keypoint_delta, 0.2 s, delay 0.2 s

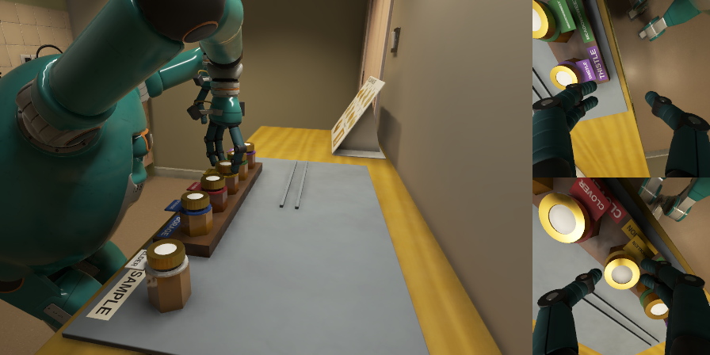R -85 228 684, -1 100 -1, -63 0 78, 52, tips 0 -35 145, 12 34 147, -12 34 147. L -140 178 911, 0 100 1, -88 0 48, 65, tips 0 42 145, 12 -40 146, -12 -40 146. Base. Camera 330, 1 36 93, 100 -2 0

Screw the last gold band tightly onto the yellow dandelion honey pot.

R500500500531500553469499449t500500500i500501500m500500500 L500500500496500502504500498t500500500m500500500 B500500500
